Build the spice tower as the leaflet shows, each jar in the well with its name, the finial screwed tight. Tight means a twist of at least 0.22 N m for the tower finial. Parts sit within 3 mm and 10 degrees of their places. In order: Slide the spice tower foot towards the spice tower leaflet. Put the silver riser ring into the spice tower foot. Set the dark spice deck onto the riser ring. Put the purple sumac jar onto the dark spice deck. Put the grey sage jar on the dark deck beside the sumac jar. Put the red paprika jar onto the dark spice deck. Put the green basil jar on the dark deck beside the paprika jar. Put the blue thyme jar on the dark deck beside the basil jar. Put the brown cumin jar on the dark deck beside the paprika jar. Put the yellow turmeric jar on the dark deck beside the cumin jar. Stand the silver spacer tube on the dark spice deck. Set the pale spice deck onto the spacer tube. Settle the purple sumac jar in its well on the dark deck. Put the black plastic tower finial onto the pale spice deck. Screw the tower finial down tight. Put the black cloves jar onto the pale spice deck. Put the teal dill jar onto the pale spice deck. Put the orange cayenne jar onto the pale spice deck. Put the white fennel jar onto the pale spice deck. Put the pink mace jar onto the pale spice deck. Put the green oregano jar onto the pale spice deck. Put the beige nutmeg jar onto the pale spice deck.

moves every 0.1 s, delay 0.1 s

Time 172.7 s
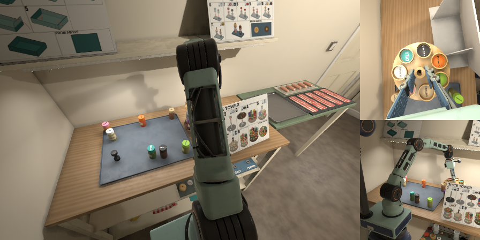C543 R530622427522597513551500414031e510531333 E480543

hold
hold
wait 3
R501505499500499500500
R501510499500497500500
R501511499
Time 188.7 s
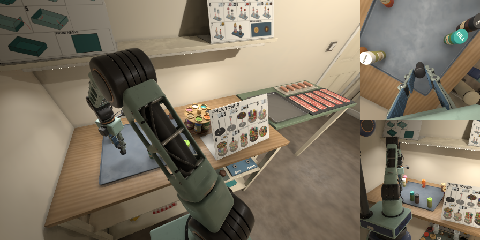C543 R421647363499600500593501463032e475529312 E480543

R548480515500491499500
R548482517499490499500
R548483519499490499500
R548484520500490499500
R549484521500489499500
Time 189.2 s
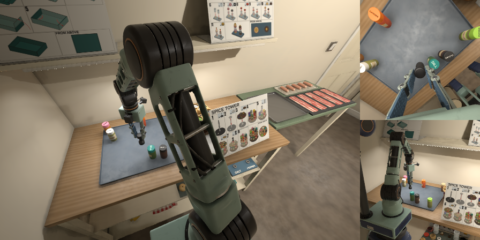C543 R448636372500600500598500480032e492519312 E480543

R547485523500488500500
R547486525500488500500
R546487525500489499500
R545486527500489499500
R544487528500489500500
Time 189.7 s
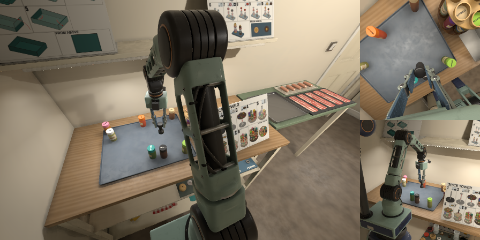C543 R475628385500600500600500502032e504516314 E480543

R545487530500489500500
R544487531500489500500
R542488532500489499500
R540489533501490499500
R540488535501490500500
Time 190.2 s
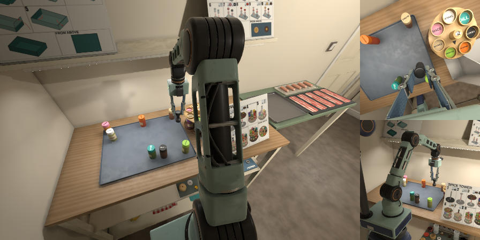C543 R499620401500600499597501523032e514520321 E480543

R540488536500491500500
R539489537500492500500
R535491536501493500500
R532493534501494499500
R528495530501496499500
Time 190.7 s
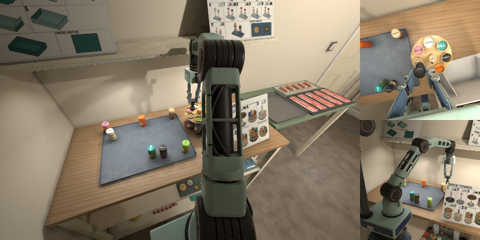C543 R520614421499600499592501539032e523532335 E480543

R521499524
R512503514
R504506506
R501504502
hold
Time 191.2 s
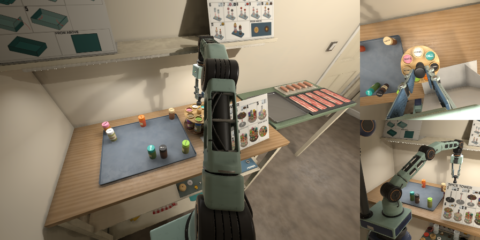C543 R530614432500600500591500542032e527544344 E480543

R500500500
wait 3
R500500500
hold
hold
R501501493
R503502487500500501500
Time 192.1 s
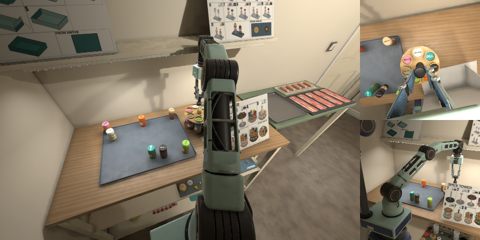C543 R530615431500600500591500542032e527544344 E480543

R503502487
R502504491
R500506496500500500500
R500506498
R500506500
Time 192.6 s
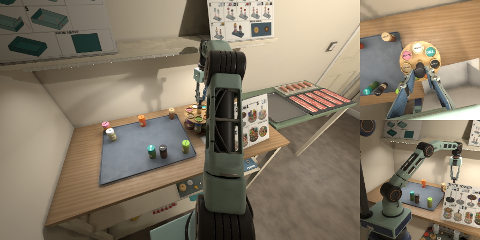C543 R531617427499600500591501542032e528537339 E480543

R500505500
R500504500
hold
hold
R500501500500503500500
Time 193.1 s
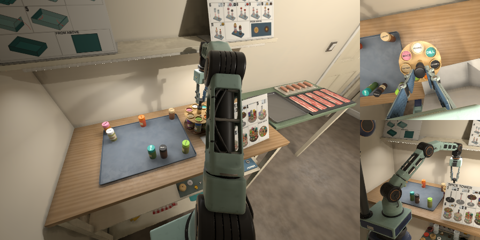C543 R531619427499600500591501542032e528538340 E480543

R500501500500509500500
R500501499500526500500
R499501499500544500500
R499501499500552500500
R499501499500553500500
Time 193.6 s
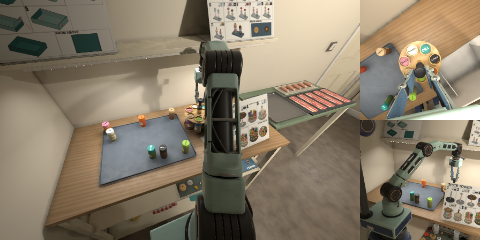C543 R531619427499600501600501495032e526537339 E480543

R499501499499554500500
R499501499499554500500
R499501499500554500500
R499501499500553500500
R499501499500553500500
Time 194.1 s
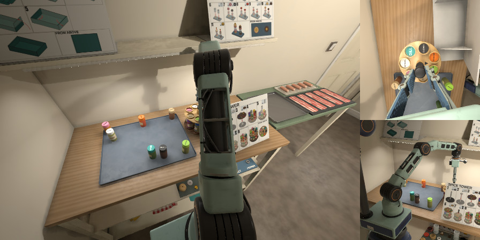C543 R531619427500600501547501412032e520537340 E480543

R498501499500553500500
R498501499500554500500
R498501500500553500500
R498501500500554500500
R499501500500554500500
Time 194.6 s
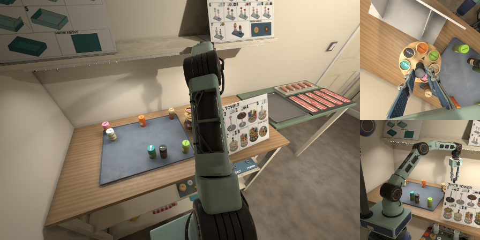C543 R530619427500600501451501413032e515539341 E480543

R499501500500554500500
R498501500500549500500
R498501500500531500500
hold
hold
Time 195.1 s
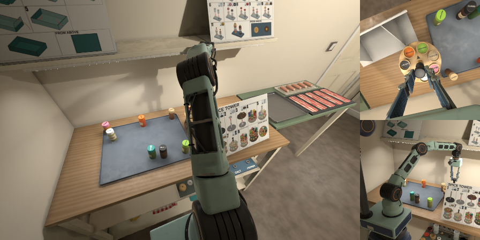C543 R530619427500600500403500474032e511541342 E480543

hold
R499501499500497500515
R499501499500490500511
R500500500500472500500
R501500500500454500500
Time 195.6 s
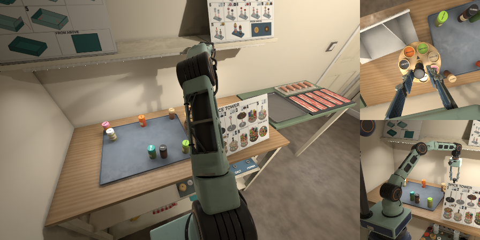C543 R530619427500600500407500463043e511541342 E480543

R501500500500445500500
R500500500500444500500
R500500500500444500500
R500500500500444500500
R500500500500444500500
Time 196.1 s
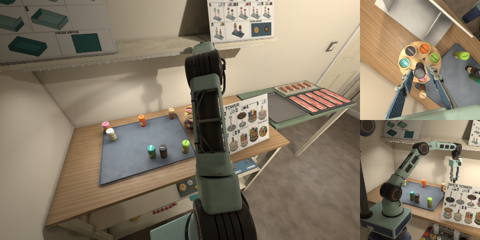C543 R531619427500600501485501401043e516539340 E480543

R500500500500445500500
R500500500500445500500
R500500500500445500500
R500500500500444500500
R500500500500444500500
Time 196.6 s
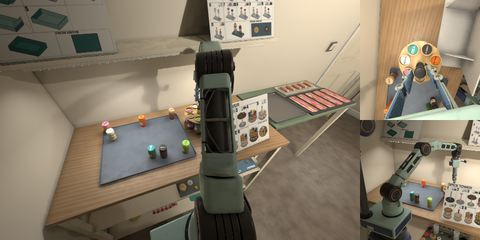C543 R530619427500600501579501439043e521537340 E480543

R500500500500444500500
R500500500500445500500
R500500500500444500500
R500500500500444500500
R500500500500444500500
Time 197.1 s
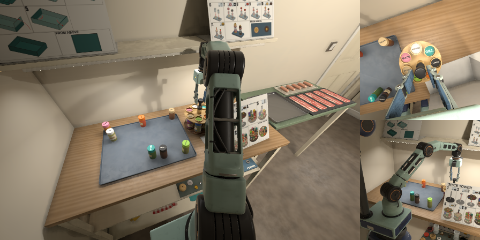C543 R530619427499600501592501540043e527537339 E480543

R500500500500444500500
R500500500500444500500
R500500500500445500500
R500501500500444500500
R500501500500444500500
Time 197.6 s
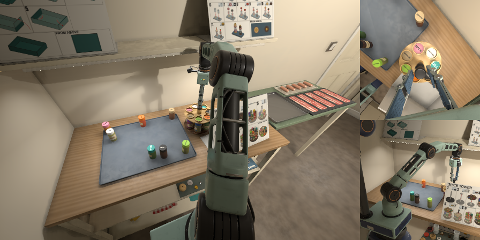C543 R530619427499600500509500600043e532538340 E480543

R500500500500445500500
R500499500500444500500
R499500500500444500500
R500500500500448500500e512504500
R500500500500468500500
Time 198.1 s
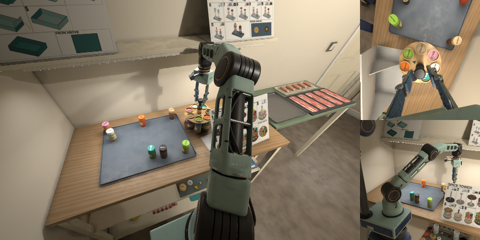C543 R530619427500600499418500557043e537540340 E480543

R501500500500489500500
hold
hold
R500500500500503500482
R500500500500510500500
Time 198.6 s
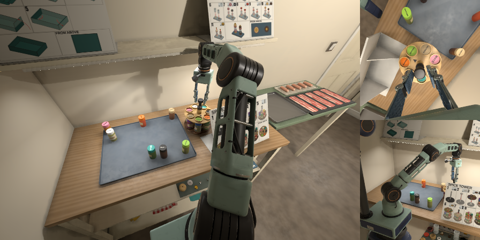C543 R531619427500600499409500540043e539541340 E480543

R500500500500528500500
R500500501500546500500
R499500501500555500500
R499500500500556500500
R500500500500556500492
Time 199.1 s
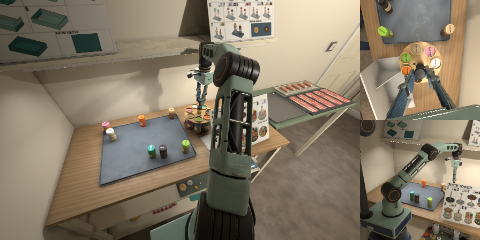C543 R531619427499600499458500591032e536540340 E480543

R500500500500556500500
R500500500500556499500
R500500500500557499500
R500500499500556500500
R500500499500555500500
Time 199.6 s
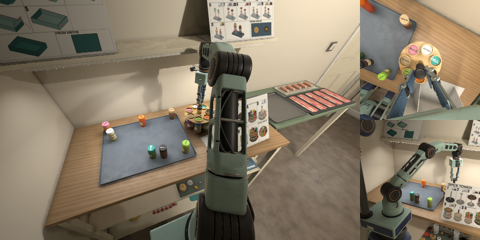C543 R531620427499600500560501580032e531539340 E480543

R499500499499556500500
R499500499499556500500
R499500499499556500500
R499500499499555500500
R499500499499556500500
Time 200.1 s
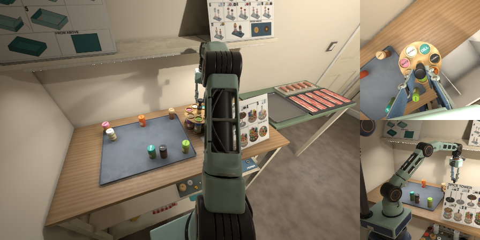C543 R531620427499600501599501486032e526538340 E480543

R499500499500556500500
R498500499500556500500
R498500499500555500500
R498500499499556500500
R498500499499556500500
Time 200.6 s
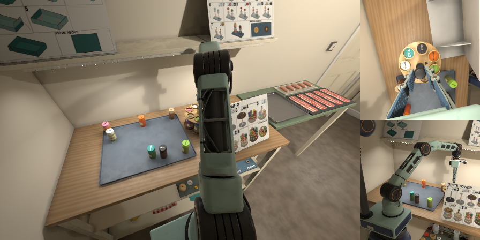C543 R531620427500600501536501407032e520538340 E480543

R498500499500556500500
R498500500499556500500
R498499500499556500500
R498499500500556500500
R498499500500556500500
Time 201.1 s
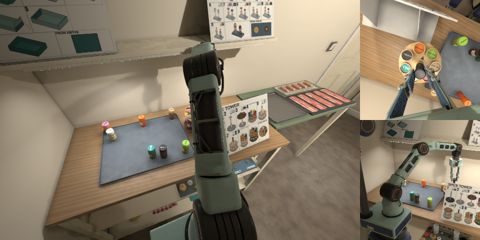C543 R531620427500600500435500424032e515540341 E480543

R498499500500551500500
R499499501500531500500
R499499501500511500500
hold
hold
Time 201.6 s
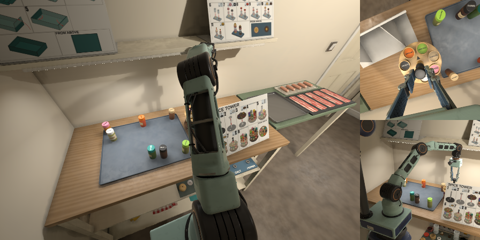C543 R531620427500600500403500474032e511541342 E480543

R499499501500497500515
R499499501500490500511
R499500500500472500500
R500501500500453500500
R501500500500446500500
R501500500500444500500
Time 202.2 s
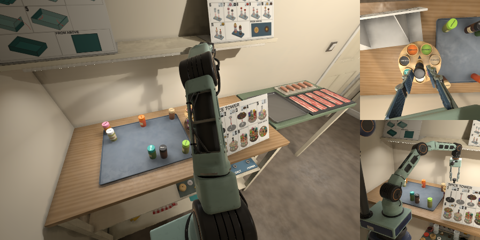C543 R530620427500600500421500438043e513541341 E480543

R500500499500444500500
R500500500500445500500
R500500500500444501500
R500500500500444501500
R500500500500444500500
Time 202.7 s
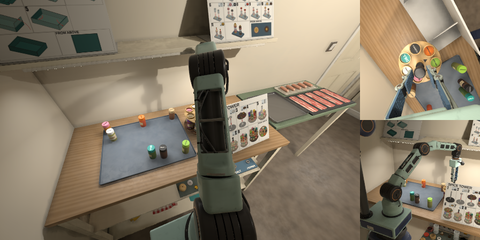C543 R531620427500600501516501401043e518538340 E480543

R499500500500444500500
R500500500500445500500
R500500500500445500500
R500500500500444500500
R500500500500445500500
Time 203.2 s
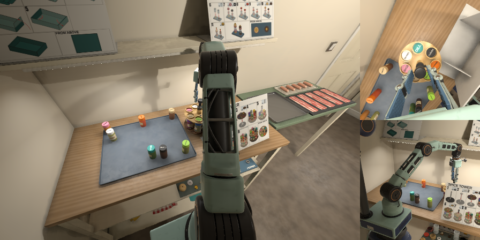C543 R530620427499600501594501467043e524538340 E480543

R500500500500444500500
R500500500500444500500
R500500500500444500500
R500500500500444500500
R500500500500444500500
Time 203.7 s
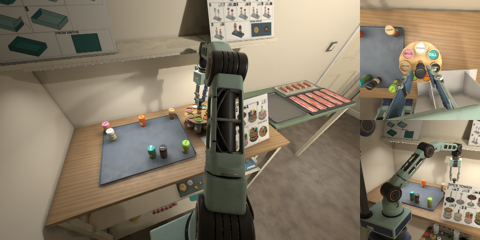C543 R530620427499600500575500567043e529538340 E480543

R500501500500444500500
R500501500500444500500
R500500500500445500500
R500499500500445500500
R500500500500445500500
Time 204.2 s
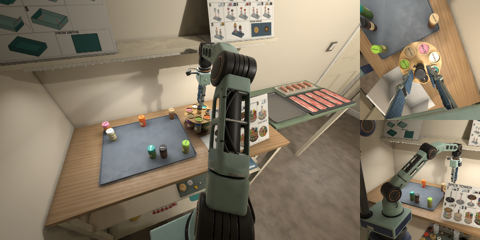C543 R530620427499600500477500597043e534539340 E480543

R500500500500444500500
R500500500500448500500
R500500500500468500500
R500500500500489500500
hold
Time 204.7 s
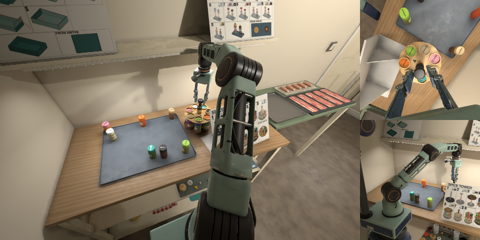C543 R531620427500600500409500542043e538541340 E480543

R500500500
R500500500500501500482
R500500500500503500500
R500500500500509500500
R499500500500528500500
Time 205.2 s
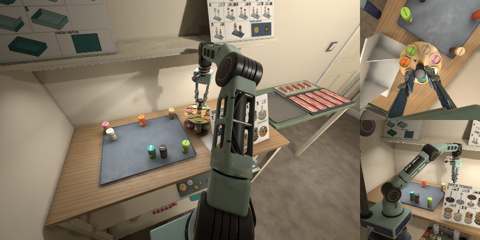C543 R531620427500600499410500544033e538541340 E480543

R499500500500546500500
R499500500500554500500
R499500500500556500492
R499500500500556500500
R499500500500556500500
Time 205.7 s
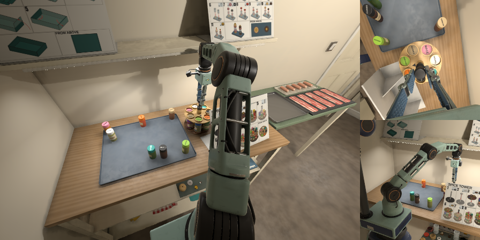C543 R531620427499600500479500598032e534540340 E480543

R499500500500556500500
R499500500500555500500
R499500499500555500500
R499500499500556500500
R499500499499556500500
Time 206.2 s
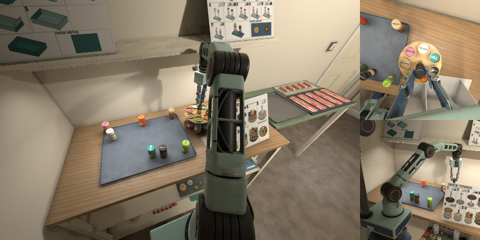C543 R531620427499600501575501566032e529538339 E480543

R499500499499555500500e493501501
R499500499499555500500
R499500499500556500500
R499500499500557500500
R499500499499556500500
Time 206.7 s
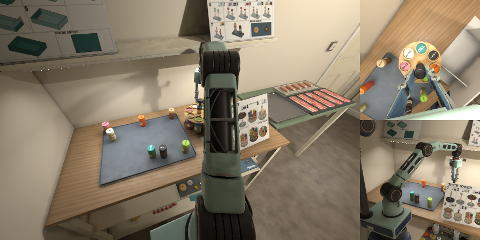C543 R531620427499600501594501466032e524538340 E480543

R499500499499556500500
R498500499500556500500
R498500499500556500500
R498500499500556500500
R498500500500556500500
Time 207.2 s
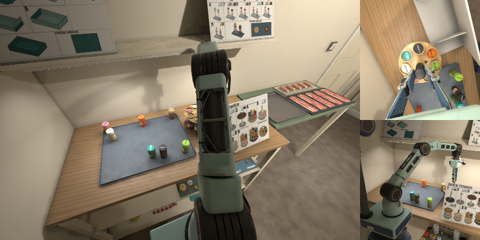C543 R531620427500600501526501403032e519538340 E480543

R498500500499555500500
R498500500500556500500
R498500500500556500500
R499500500500556500500
R499500500500552500500
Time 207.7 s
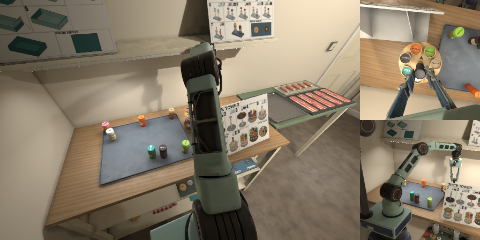C543 R531620427500600500421500439032e513540341 E480543

R499499500500532500500
hold
hold
hold
R499499500500497500515
R499499500500490500511
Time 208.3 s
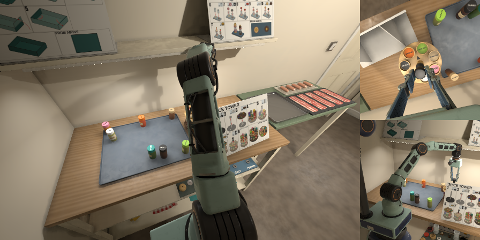C543 R531620427500600500403500474032e511541342 E480543

R499500500500472500500
R501501500500454500500
R501500500500446500500
R501500500500444500500
R500500500500444500500
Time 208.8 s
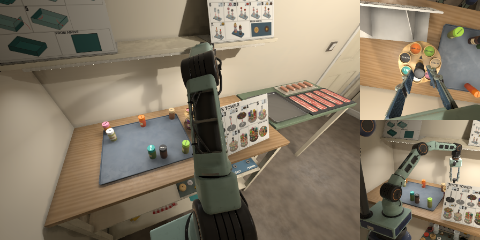C543 R530620427500600500436500423043e514540341 E480543

R500500500500444500500
R500500500500444500500
R500500500500445500500
R500500500500444500500
R500500500500444500500
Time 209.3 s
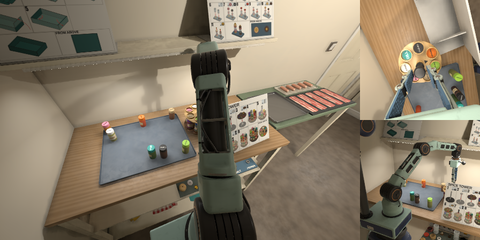C543 R530620427500600501537501407043e519538340 E480543

R500500500499445500500
R500500500499445500500
R500500500500445500500
R500500500500444501500
R499500500500444501500
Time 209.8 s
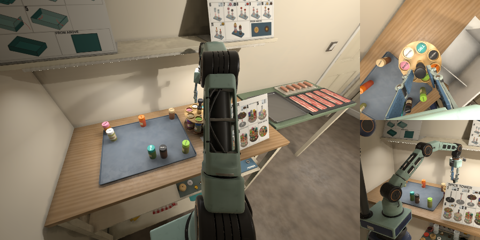C543 R531620427500600501599500488043e525538340 E480543

R500501501500445500500
R500500500500445500500
R500500500500444500500
R501500500500444500500
R500500500500444500500
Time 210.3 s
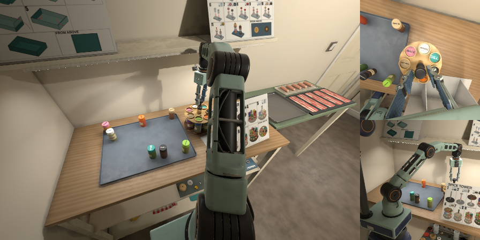C543 R530620427499600500559501581043e530538340 E480543

R500500500500444500500
R500500500500445500500
R500500500500444500500
R500500500500444500500
R500500500500445501500
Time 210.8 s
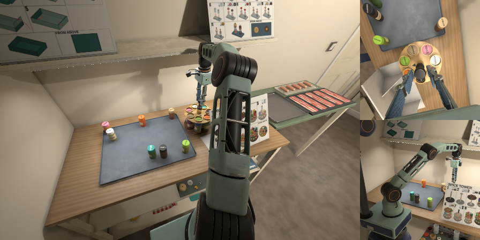C543 R531620427500600499457500590043e535540340 E480543

R500500500500449501500
R500500500500468500500
R500500500500489500500
hold
hold
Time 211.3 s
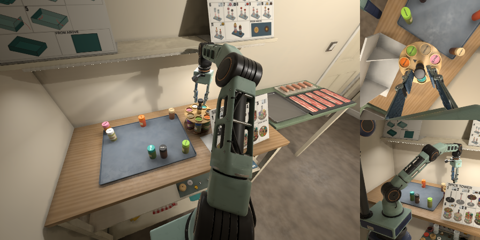C543 R531620427500600499409500540043e538541340 E480543

R500500500501504500482
R500500500501510500500
R500500499500528500500
R499500500499546500500
R499500500499554500500
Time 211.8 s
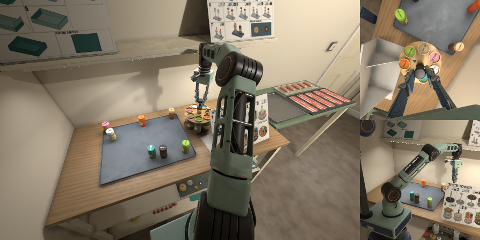C543 R531620427499600500419500559032e537540340 E480543

R499500500500555500492
R499500500500556499500
R499500500500556500500
R499500500500556500500
R499500500500556500500
